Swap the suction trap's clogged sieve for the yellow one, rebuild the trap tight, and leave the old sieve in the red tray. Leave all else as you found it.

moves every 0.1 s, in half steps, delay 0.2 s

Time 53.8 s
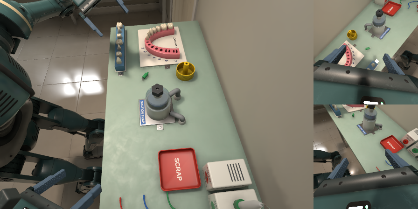C559 R451612266543561567590473467110e381635209 L461593390561568460425534443110e390608450

hold
B500498500
B501493500
B502485500
B504478500
B505472500
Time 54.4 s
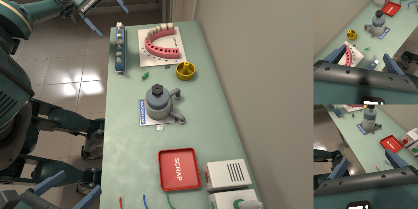C559 R452612263543561567590473467110e382635207 L462593386561568460425534443110e391608448

B505468500
B505465500
B505465499
B505467499
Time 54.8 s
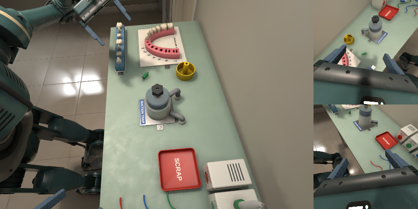C559 R455612251543561567590473467110e385635194 L465593374561568460425534443110e394608435

B505471500
B504476500
B503482500
B502490500
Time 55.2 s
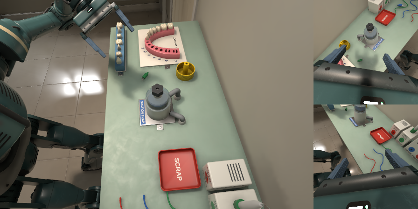C559 R458613237543561567590473467110e388635182 L468593361561568460425534443110e397608423

hold
hold
hold
hold
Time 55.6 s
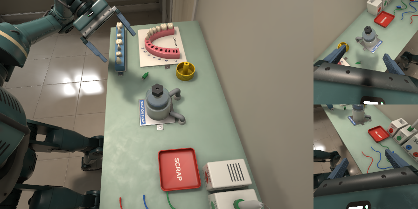C559 R459612236543561567590473467110e389635179 L469593360561568460425534443110e398608420

hold
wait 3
L506502498502504500500
L512506495504510502500
L519512491504514504500e527508490
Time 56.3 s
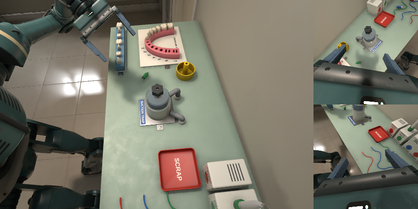C559 R459612236543561567590473467110e389635179 L469593359561568460425534443110e398608420

L525516487506520504500e537510484
L531520482510526505500
L536524474514532505500
L540526466516538507500
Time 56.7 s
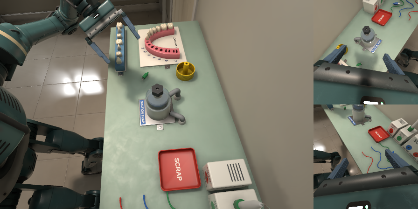C559 R459613236543561567590473467110e389635179 L473595357554571455418534454110e405609417

L540528460520544507500e572488468
L541530454524548505500e574480464
L537530450528552504500e574470462
L535528448530554504500e575462458
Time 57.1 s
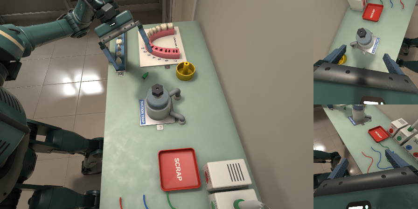C559 R459613236543561567590473467110e389635179 L481601350537579452407533484110e420607411

L533526452534554504500e573456454
L531522460536552504500e567448454
L526518468538550504500e559442455
L523514477536546504500e551440457
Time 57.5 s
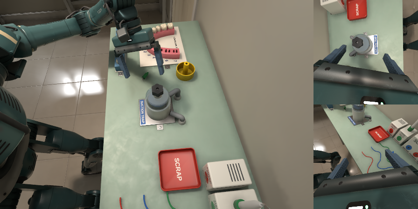C559 R459612236543561567590473467110e389635179 L489607339515592463410528532110e435599402

L523508485536542504500e543440459
L520502493534536504500e537444458
L518498499530530504500e528448464
L514496503524522503500e520458473
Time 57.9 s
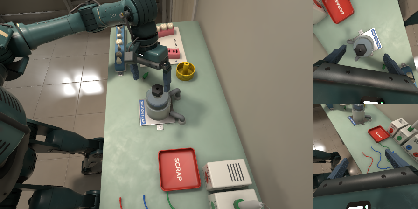C559 R459613236543561567590473467110e389635179 L494609336504598482422514561110e445586392

L512496507518516501500e513466479
L508494504512510501500e509476485
L504498502508506500500
hold
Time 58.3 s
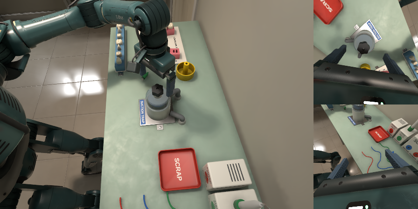C559 R459613236543561567590473467110e389635179 L497608336500600499433501574110e448579388

hold
hold
L502514494498500500460e498496504
L505528486498500500460e500492500
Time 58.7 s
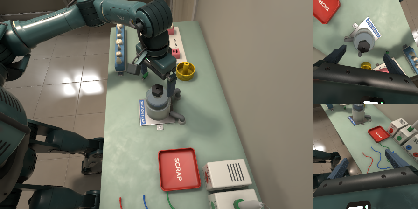C559 R459612236543561567590473467110e389635179 L497608337500600500434500575110e448578387

L503536488500500500460e500490500
L502532494500500500462e496494506
L500520500e498494504
L500510502
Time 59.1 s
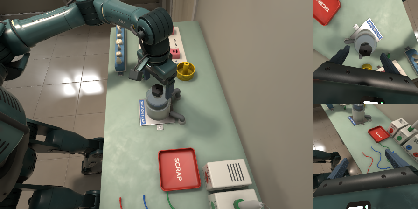C559 R459613236543561567590473467110e389635180 L497614334500600500433500575082e448577388

hold
hold
hold
L500506500500500500492
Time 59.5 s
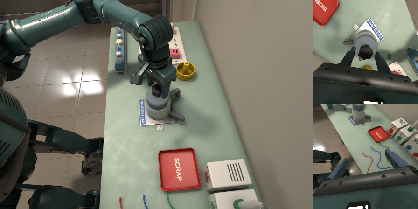C559 R459612236543561567590473467110e389635179 L497616335500600500433500575058e447577388

L498508498500500500460
L498506500500500500460
L500502500500500500460
L500502500500500500490
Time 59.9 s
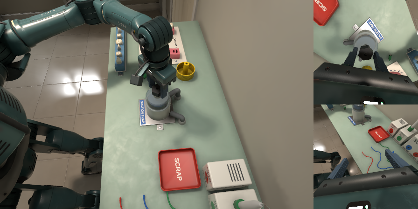C559 R459612236543561567590473467110e389635179 L497617334500600500433500575041e447577388

L500502500500492500490
L500502500500454500490
L500502500500414500500
L500502500500392500500
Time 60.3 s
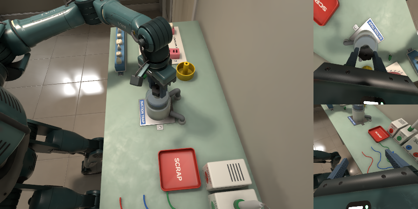C559 R459612236543561567590473467110e389635179 L497617334500600500425500566041e447577388

L500502500500386498500
L500502500500384498500
L500502500500386498500
L500502500500386498500
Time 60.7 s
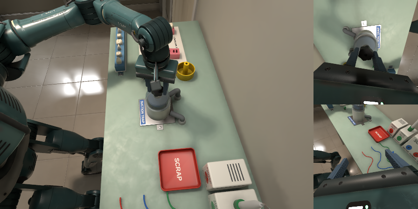C559 R459613236543561567590473467110e389635179 L497617335500600500400500504041e447577388

L502502500500384498500
L502502500500384498500
L502502500500386498500e500492500
L502502500502386498500
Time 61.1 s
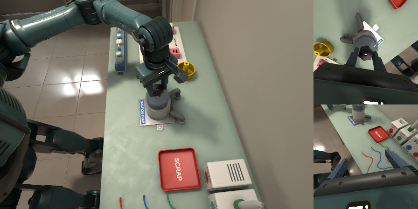C559 R459612236543561567590473467110e389635179 L497617334499600499428499430041e447577388

L502502502502384498500
L502502502502386498500
L502502502502386498500
L502502502502386498500
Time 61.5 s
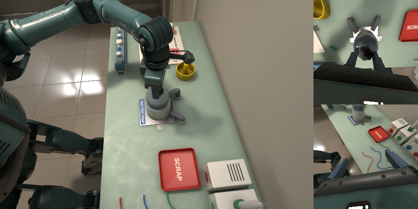C559 R459612236543561567590473467110e389635179 L497616334499600499501499400041e447576388

L502502502502386498500
L502502502504386498500
L502502502502386498500
L502502502502386500500
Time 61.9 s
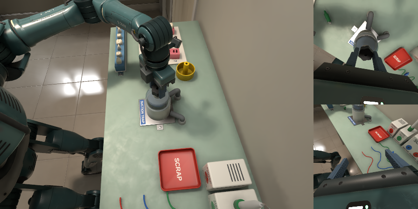C559 R459612236543561567590473467110e389635179 L497616334500600499573499432041e447576388

L502502502502386500500
L500502502502386500500
L500502502502394500510
L500502502500432500507
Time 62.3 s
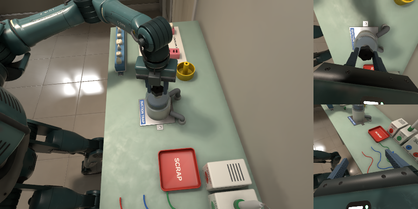C559 R459612236543561567590473467110e389635179 L497616334500600499600500506041e447576388

L500500502500472500500
hold
hold
hold
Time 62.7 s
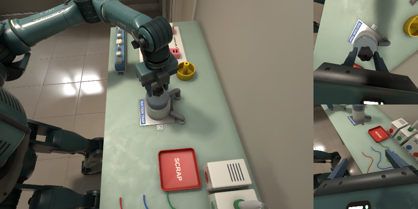C559 R459612236543561567590473467110e389635179 L497617335500600499589501546048e447576389

hold
L500500500500548500500
L500500500500594500500
L500500500500616500500
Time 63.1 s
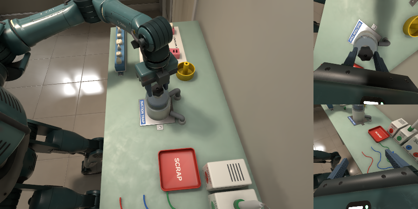C559 R459612236543561567590473467110e389635179 L497616335500600499597500525048e447576388

L500500500500616500500
L500500500500616500500
L500500500502616500500
L500500500502618500500
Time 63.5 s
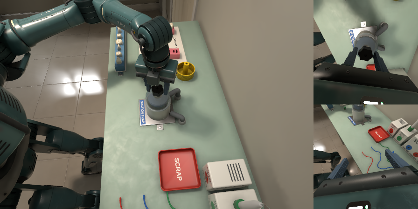C559 R459612236543561567590473467110e389635179 L497616335500600499589500455048e447576388

L500500498500618502500
L500500500500616502500
L500500500500616500500
L500498500500618500500
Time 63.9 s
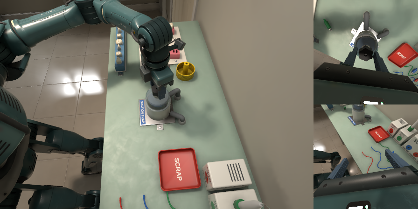C559 R459612236543561567590473467110e389635179 L497616334500600500526500404048e447577388

L500498500500618500500
L500500500500616500500
L500500500500616500500
L502500500500618502500
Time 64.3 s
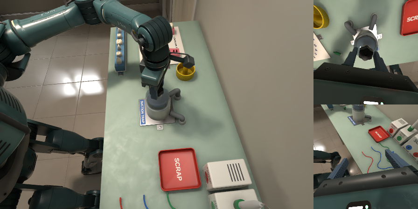C559 R459612236543561567590473467110e389635179 L497616334500600500446500416048e447577388

L500500498500618502500
L500500498500618500500
L500500500500616500500
L500500502500616500500
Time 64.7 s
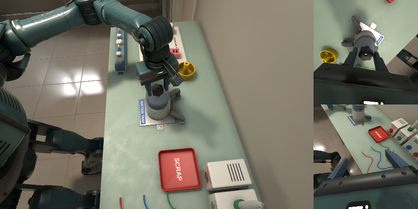C559 R459612236543561567590473467110e389635179 L497616334500600499400500494048e447577388

L500500500500618502500
L500498500500618502500
L500500500500616500500
L500500500500616500500
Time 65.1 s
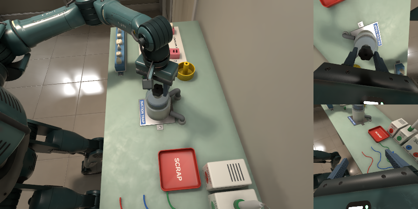C559 R459612236543561567590473467110e389635179 L497616334499600499429500570048e448578388

L500500500500618500500
L500498498502618500500
L500500500502616500500
L500500500500616502500
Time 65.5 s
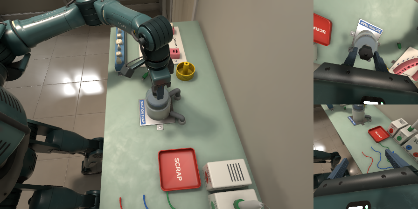C559 R459612236543561567590473467110e389635179 L497616334500600499494501600048e448578388

L500500500500610502500
L500500500500572500500
hold
L500500500500504500500
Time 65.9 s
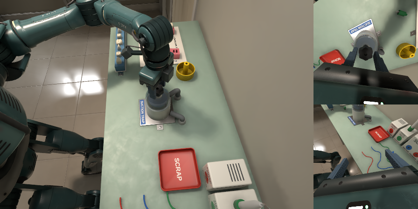C559 R459612236543561567590473467110e389635179 L497616334500600500561500579048e448578388

L500500500500500500460
L500500500500500500460
L500500500500500500460
L500500500500500500490
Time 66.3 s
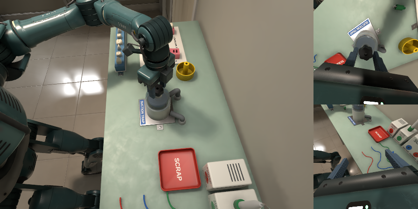C559 R459612236543561567590473467110e389635179 L497616334500600500563500578041e448578388

L500500500500492500490
L500500500500452500490
L500500500500410500500e500492500
L500500500500388500500
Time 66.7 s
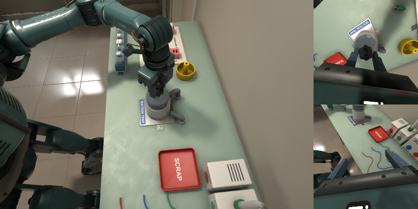C559 R459612236543561567590473467110e389635179 L497616334500600500552500585040e448578388

L500500500500384500500
L500500500500384498500
L500500498500384498500
L500500498500382498500
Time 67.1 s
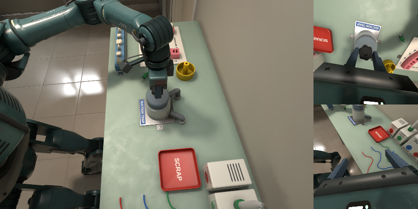C559 R459613236543561567590473467110e389635180 L497616334499600500474500597040e448577388

L500500498500382498500
L500498498500384498500
L500498498500384498500
L500498498500384498500
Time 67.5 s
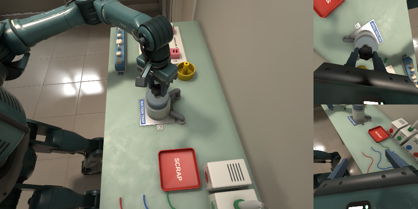C559 R459612236543561567590473467110e389635180 L497616335499600500411500545040e448577388

L500498498500382498500
L500498498500382498500e498490502
L500498498500382498500
L502498498500384498500
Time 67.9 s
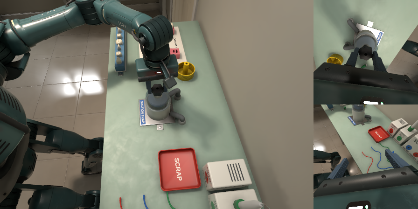C559 R459612236543561567590473467110e389635179 L497616335499600499407499464040e447577388

L502498498500384498500
L502498498502382498500
L502498498502382498500
L502498498502384498500
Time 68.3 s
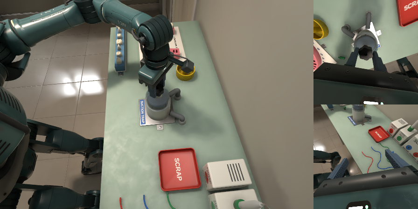C559 R459612236543561567590473467110e389635179 L497616334499600499474499403040e447576388

L502498498502384498500
L502498500502382498500
L502498500502382498500
L502498500504382498500
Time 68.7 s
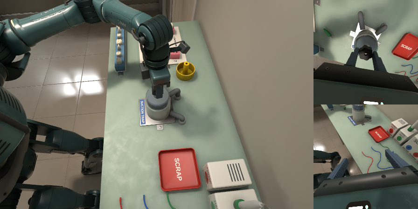C559 R459612236543561567590473467110e389635179 L497616334499600498545499411040e447576388

L502498500504384498500
L502498500502384500500
L502498500502382500500
L502498500500382500500e502490496
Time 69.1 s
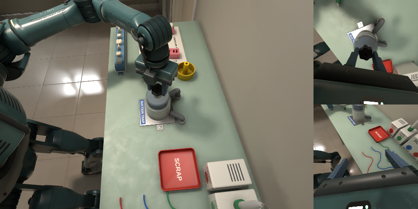C559 R459612236543561567590473467110e389635179 L497616334500600499596500473040e447575388

L500498500500390500510
L500498500500430500508
L500498500500472500500
hold
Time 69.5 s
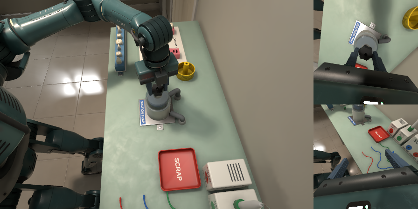C559 R459613236543561567590473467110e389635179 L497615334500600500590500544048e447574388

hold
hold
L500502500500546500500
L500502500500592500500
L500500500500616500500
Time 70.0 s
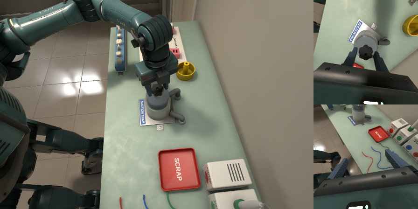C559 R459613236543561567590473467110e389635179 L497615334500600500590500543048e447574388

L500500500500616500500
L500500500502618500500
L500500500502618500500
L500500500500618502500
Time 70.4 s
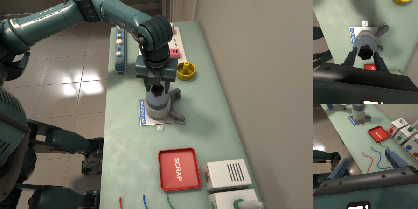C559 R459612236543561567590473467110e389635179 L497616334500600500589500454048e447575388

L500500500500616502500
L500500500500616502500
L500500500500616500500
L500502500500616500500
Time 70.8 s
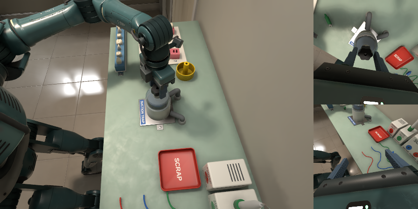C559 R459612236543561567590473467110e389635179 L497615334500600500536500407048e447576388

L500502500500618500500
L500500500500618500500
L500500500500618500500
L500500500500616500500
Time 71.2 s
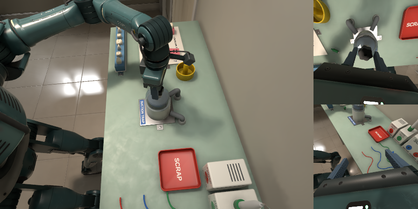C559 R459612236543561567590473467110e389635179 L497616334500600499445500416048e447576388

L500500500500616502500
L500500500500616502500
L500500500500618500500
L500500500500618500500
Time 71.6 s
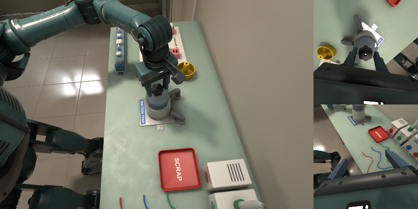C559 R459612236543561567590473467110e389635179 L497616334500600499404499474048e448577388

L500500500500616500500
L500500500500616500500
L500500500500618500500
L500500500502618502500
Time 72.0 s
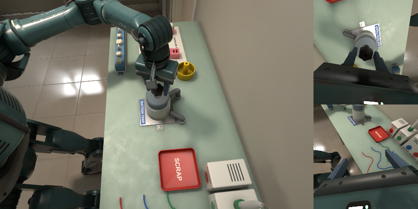C559 R459613236543561567590473467110e389635179 L497616334500600499422501562048e447577388

L500500500502616502500
L500500500500616500500
L500500500500616500500
L500502500500618500500
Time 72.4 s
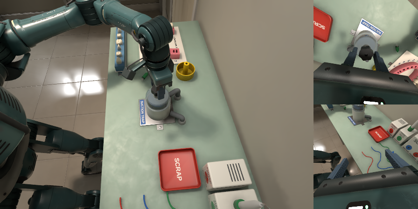C559 R459613236543561567590473467110e389635179 L497616334500600500483500599048e448577388

L500502500500610502500
L500500500500570502500
L500500500500528500500
hold
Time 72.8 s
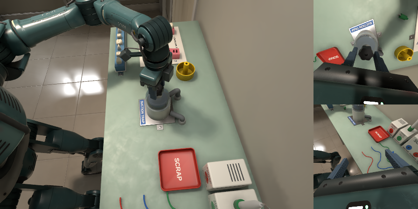C559 R459612236543561567590473467110e389635179 L497616334499600499561501580048e448578388

L500500500500500500460
L500500500500498500460
L500500500500500500460
L500500500500500500490
